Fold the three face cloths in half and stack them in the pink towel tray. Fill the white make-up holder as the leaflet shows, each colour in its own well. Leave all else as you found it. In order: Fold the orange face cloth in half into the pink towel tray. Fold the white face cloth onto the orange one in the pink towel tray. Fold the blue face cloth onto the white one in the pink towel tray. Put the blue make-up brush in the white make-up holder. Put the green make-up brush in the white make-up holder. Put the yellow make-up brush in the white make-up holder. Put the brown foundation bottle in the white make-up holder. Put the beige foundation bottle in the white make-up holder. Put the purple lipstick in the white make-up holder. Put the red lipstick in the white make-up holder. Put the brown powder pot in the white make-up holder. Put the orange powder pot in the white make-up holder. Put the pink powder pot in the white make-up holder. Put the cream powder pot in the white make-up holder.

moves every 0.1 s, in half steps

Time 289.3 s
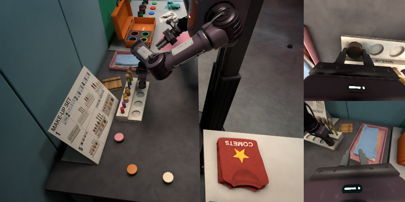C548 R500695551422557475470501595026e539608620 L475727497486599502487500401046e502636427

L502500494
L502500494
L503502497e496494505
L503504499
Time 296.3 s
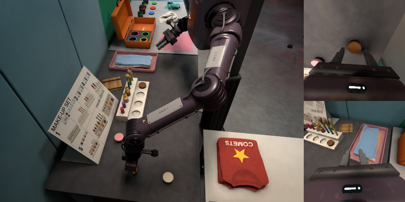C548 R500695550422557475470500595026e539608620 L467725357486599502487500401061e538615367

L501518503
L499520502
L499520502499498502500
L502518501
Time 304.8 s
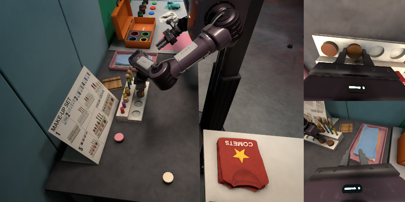C548 R500695551422557475470501595026e539608620 L473730478486599502487500401047e505635410

L501504498
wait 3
L503500499500500500515
hold
hold
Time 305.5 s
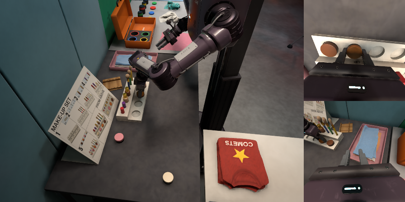C548 R500695551422557475470501595026e539608620 L473730478486599502487500401047e505635410

hold
hold
hold
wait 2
L503494497
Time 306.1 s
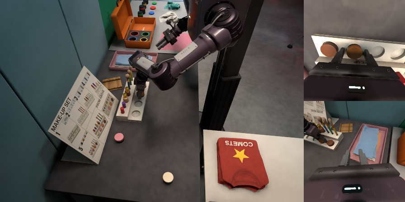C548 R500695551422557475470501595026e539608620 L473730478486599502487500401062e505635411

L503488497
L505476498
L507466498
L506460494
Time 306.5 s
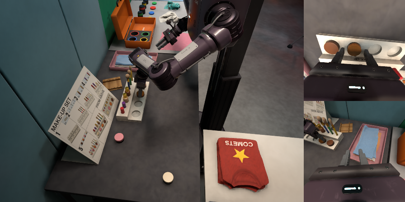C548 R500695551422557475470501595026e539608620 L474724478486599502487500401062e505634409

L504458484
L499466455
L494476423
L491486407500502500500e527472431
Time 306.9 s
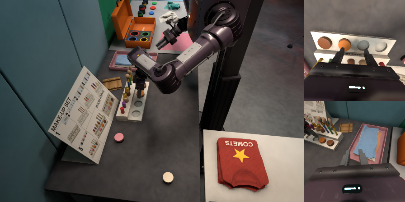C548 R500695551422557475470501595026e539608620 L473718466486599502487500401062e507630400

L489492402e530470434
L488494404e535474438
L487494406
L487496406
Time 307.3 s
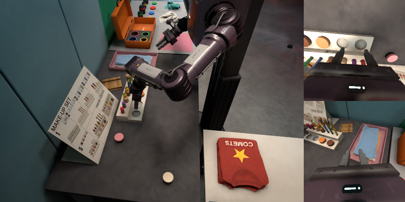C548 R500695551422557475470501595026e539608620 L469717445486599502486500401062e516624385

L484496405
L479496405
L472496407
L464498412e515480482
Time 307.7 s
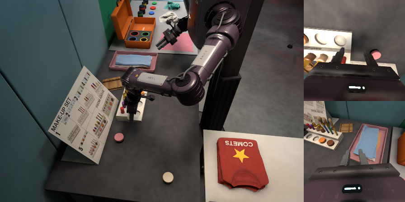C548 R500695550422557475470500595026e539608620 L464716424486599502487500401062e524620377

L456498416e503480491
L451500418
L449504424
L453512436
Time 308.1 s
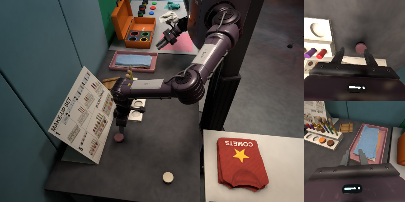C548 R500695550422557475470500595026e539608620 L452717406486599502487500401062e524617376

L463520450
L480526474
L492528493
L500520500
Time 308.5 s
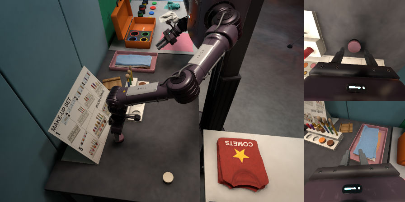C548 R500695550422557475470500595026e539608620 L448723401486599502487500401062e520619379

L500510500
L500504500
L502502501
hold
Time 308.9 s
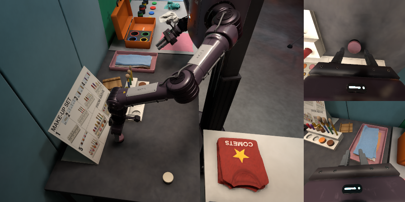C548 R500695550422557475470500595026e539608620 L448724401486599502487500401062e520620380

hold
L502500501
L502504501
L502512501
L502518501
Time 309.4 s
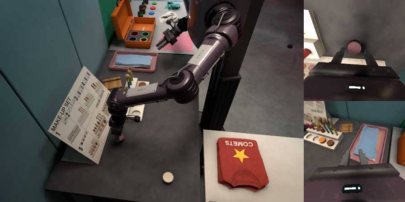C548 R500695550422557475470500595026e539608620 L448726401486599502487500401062e520621380

L502522501
L500520500
L500518500
L500514500
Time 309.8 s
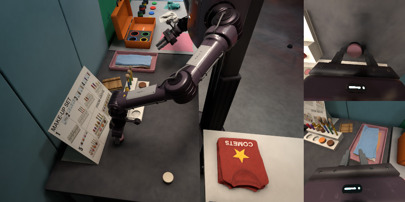C548 R500695550422557475470500595026e539608620 L447730401486599502487500401062e519623382

L500508500
L500504500
hold
hold
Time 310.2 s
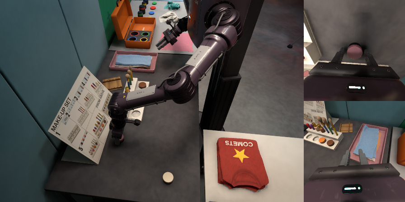C548 R500695550422557475470500595026e539608620 L447732402486599502486500401062e518624383

hold
L503498499500500500496
hold
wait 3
L503498499500500500496
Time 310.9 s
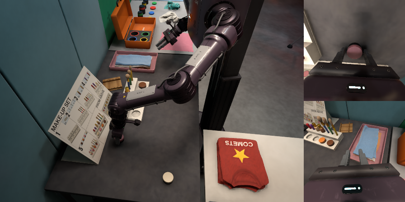C548 R500695550422557475470500595026e539608620 L447732402486599502486500401058e518624383

hold
L502498501500500500496
hold
L502498501500500500496
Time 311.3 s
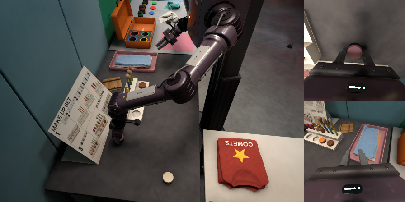C548 R500695550422557475470500595026e539608620 L447732402486599502486500401050e518624383

hold
L503498499500500500496
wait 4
L502494501
L502486501
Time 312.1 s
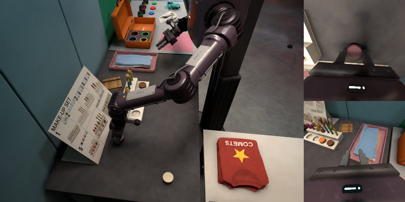C548 R500695550422557475470500595026e539608620 L447732401487599502486500401047e518624383

L502472501
L502462501
L507454505
L513450511e511476483
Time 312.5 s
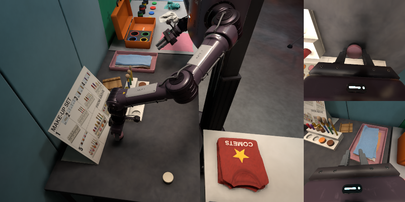C548 R500695550422557475470500595026e539608620 L448724402486599502486500401047e520621380

L531460531e513478481
L552476551
L560488562
L562494565
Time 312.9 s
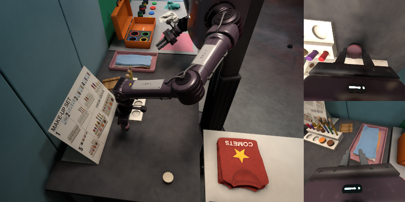C548 R500695550422557475470500595026e539608620 L457718412486599501487500401047e524618376

L555496571
L547498575
L536498581e479508518
L527498584
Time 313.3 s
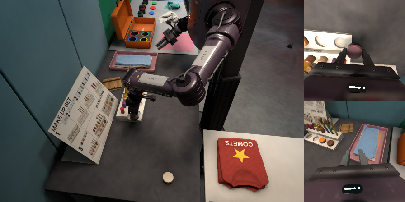C548 R500695550422557475470500595026e539608620 L467717429486599502487500401047e523620377

L517498587
L510498589
L506500589
L505502585
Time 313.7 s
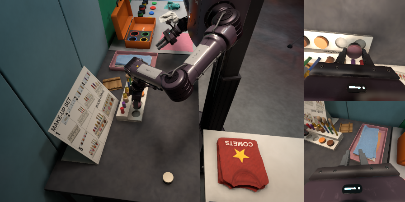C548 R500695551422557475470500595026e539608620 L469717449487599502487500401047e515625387

L504510565
L502518541
L503524520
L502526505e497506509
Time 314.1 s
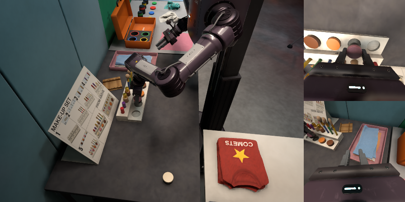C548 R500695551422557475470501595026e539608620 L470721460487599501487500401047e510629395

L503522499
L501516498
L503512499
L502508501
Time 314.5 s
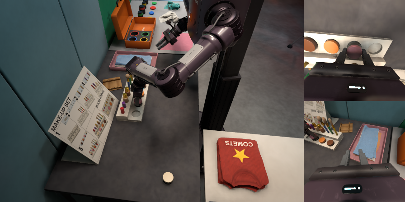C548 R500695551422557475470501595026e539608620 L470726459487599502486500401047e510630396

hold
hold
hold
L505500498
L507504498
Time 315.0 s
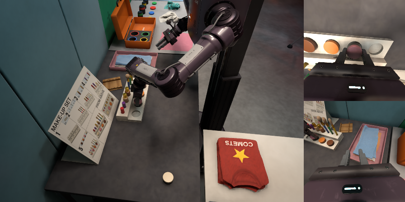C548 R500695551422557475470501595026e539608620 L470726460487599502486500401047e511630396

hold
hold
hold
L503498499
L505498498
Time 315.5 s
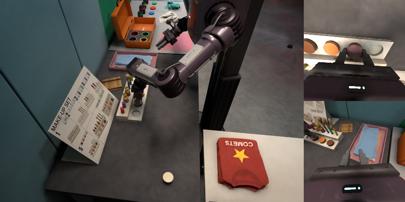C548 R500695551422557475470501595026e539608620 L471727460487599502486500401047e511631396

hold
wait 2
L501498498
L499500497
L499502497
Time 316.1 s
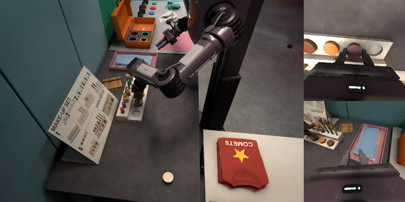C548 R500695551422557475470501595026e539608620 L470727459487599502487500401047e511631396

L501504498
L503504499
L503506499
hold
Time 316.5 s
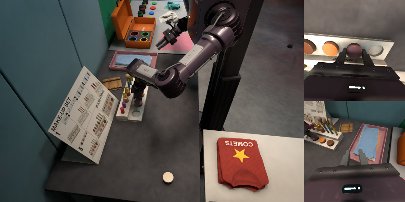C548 R500695551422557475470501595026e539608620 L470728459486599502486500401047e511631396

hold
hold
L503502499
L503506499
L503506499
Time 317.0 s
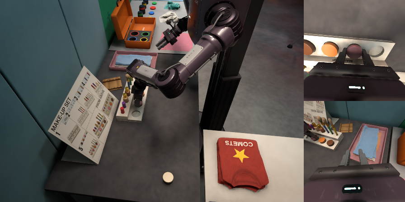C548 R500695551422557475470501595026e539608620 L470729459486599502486500401047e511632396

L503504499
hold
hold
L503500497500500500515
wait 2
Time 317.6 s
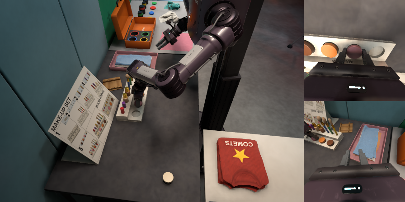C548 R500695551422557475470501595026e539608620 L470730459486599502487500401047e511632396

hold
hold
hold
hold
hold
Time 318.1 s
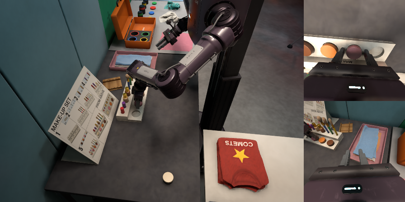C548 R500695551422557475470501595026e539608620 L471730459487599502486500401062e511632396

L502492501
L503486499
L505476498
L506466496
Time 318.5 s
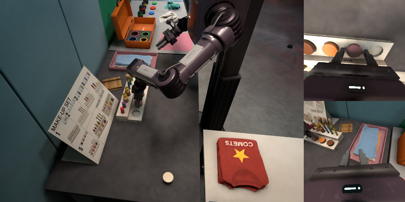C548 R500695551422557475470501595026e539608620 L471727459487599502487500401062e511631396

L508458495
L512458483
L521470454e520474456
L530482424
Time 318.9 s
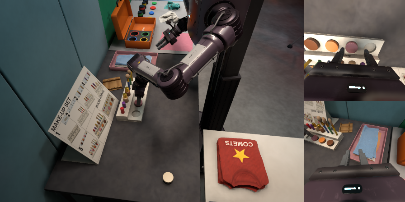C548 R500695551422557475470501595026e539608620 L473719454486599502487500401062e514627389

L534490408
L534496406
L534500406
L534500408
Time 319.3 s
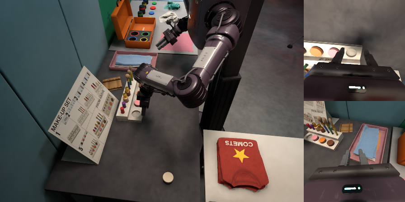C548 R501695550422557475470501595026e539608620 L481718434486599502487500401062e528621375

L531498409e569466451
L532498407e571466458
L532498405e573466463
L534498408e570468470
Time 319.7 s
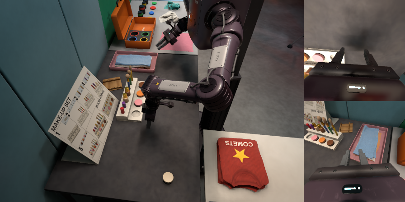C548 R500695550422557475470500595026e539608620 L488718413486599502486500401062e544614365

L532498407e566468477
L534500408502498501500
L534500408
L534498408
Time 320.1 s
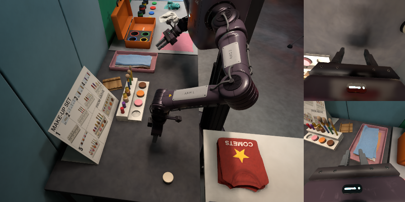C548 R500695550422557475470500595026e539608620 L495718392486599503487501401062e559607361

L531498409
L531498409
L534498408
L534498408
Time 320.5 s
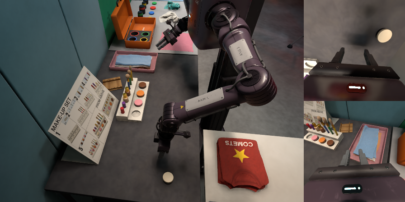C548 R500695550422557475470500595026e539608620 L502718372486599503487501401062e569602360

L534498408
L530498411
L526508422
L521518435
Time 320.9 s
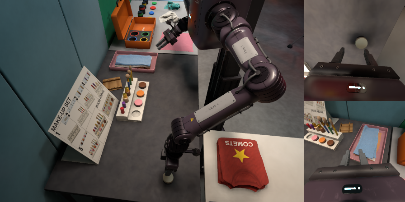C548 R501695550422557475470500595026e539608620 L508718352486599503487501401062e573600360

L511524464
L502526490
L497522503
L499512502
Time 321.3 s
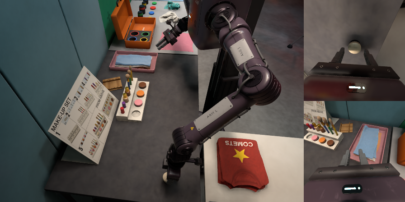C548 R500695550422557475470500595026e539608620 L509724347486599503487501401062e570602360

L501504503
hold
hold
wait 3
L501498503
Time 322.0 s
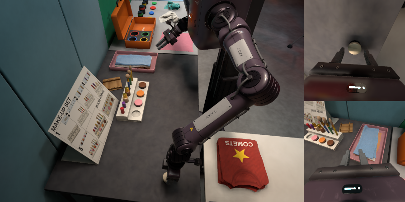C548 R500695550422557475470500595026e539608620 L509725347486599503487501401062e570602360

L501498504
hold
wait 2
L501500503
L500504500
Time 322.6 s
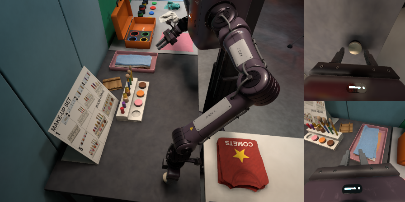C548 R500695550422557475470500595026e539608620 L509725347486599503487501401062e569602360

L498512499
L498516499497502501500
L497518501
L499520502
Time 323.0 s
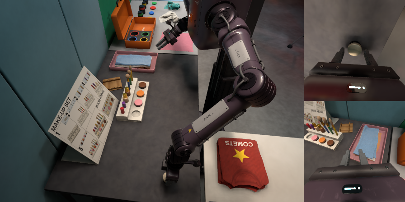C548 R500695550422557475470500595026e539608620 L508728347486599502486500401062e567604360

L499516502
L497510501
L499506502
L502504501
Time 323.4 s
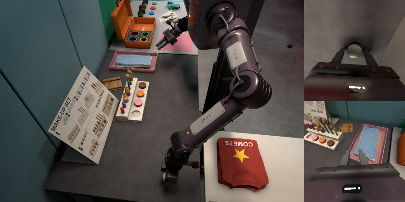C548 R500695550422557475470500595026e539608620 L507732347486599502486500401062e565606361

hold
hold
hold
L502498501500500500496
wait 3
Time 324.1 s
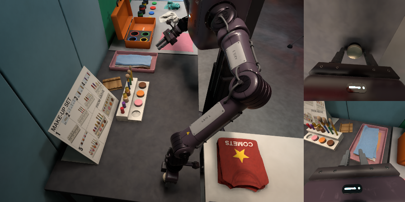C548 R500695550422557475470500595026e539608620 L508732347486599502486500401059e565606361

L501498503500500500496
L501498503500500500496
L501498503500500500496
L501498503500500500496
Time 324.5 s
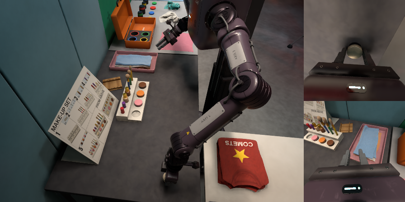C548 R500695550422557475470500595026e539608620 L508732347486599502486500401051e565606361

L502498501500500500496
hold
L502498501500500500496
hold
L501498503500500500496
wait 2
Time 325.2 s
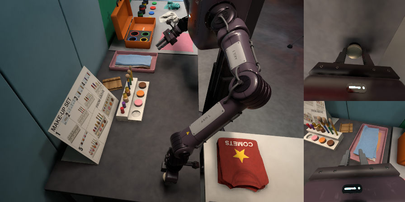C548 R500695550422557475470500595026e539608620 L508732347486599502486500401047e565607361

hold
L500492500
L500484500
L502472501
L501460503
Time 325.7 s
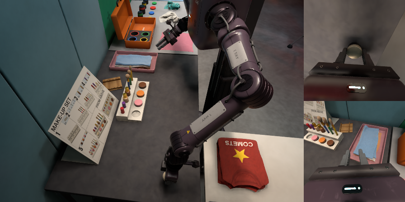C548 R500695550422557475470500595026e539608620 L507729347486599502487500401047e567605360

L498452510
L495450519
L484462545
L470478570
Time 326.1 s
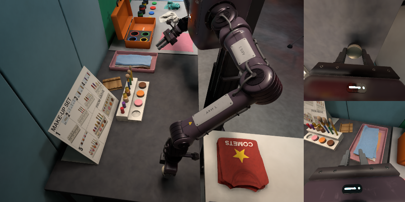C548 R501695550422557475470500595026e539608620 L505719352486599502487500401047e571601360

L465490583
L464496587
L464500587
L465500585e457518501
